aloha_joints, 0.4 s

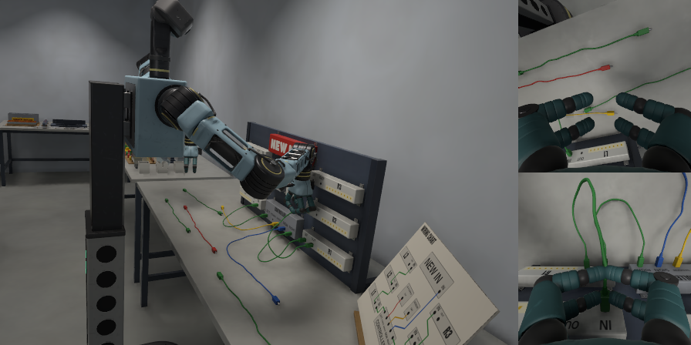R joints 45 37 -52 94 54 -96 -49, 497 -195 170, 4 0 -100, -2 100 0, 0, tips 19 -4 107, 19 6 108, -19 11 107, -19 -11 108. L joints -6 120 -38 130 89 -36 -75, 282 407 173, 3 -1 -100, 29 96 -1, 24, tips 19 20 109, 19 -20 109, -19 -20 109, -19 20 109. Torso joints 806. Base. Camera -184 -1214 589, 44 87 -22, 90 -43 9
[-0.102, 2.102, -0.671, 2.275, 1.545, -0.627, -1.311, 0.22, 0.019, 0.020, 0.109, 0.019, -0.020, 0.109, -0.019, -0.020, 0.109, -0.019, 0.020, 0.109, 0.786, 0.642, -0.900, 1.634, 0.947, -1.681, -0.863, 0.00, 0.019, -0.004, 0.107, 0.019, 0.006, 0.108, -0.019, 0.011, 0.107, -0.019, -0.011, 0.108, 0.806, 0.000, 0.000, 0.000]

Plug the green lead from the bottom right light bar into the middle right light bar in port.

[-0.108, 2.094, -0.659, 2.268, 1.548, -0.637, -1.312, 0.22, 0.019, 0.020, 0.109, 0.019, -0.021, 0.109, -0.019, -0.021, 0.109, -0.019, 0.021, 0.109, 0.809, 0.615, -0.904, 1.575, 0.941, -1.673, -0.887, 0.00, 0.019, 0.009, 0.094, 0.019, -0.015, 0.086, -0.019, -0.009, 0.087, -0.019, 0.009, 0.087, 0.806, 0.000, 0.000, 0.000]
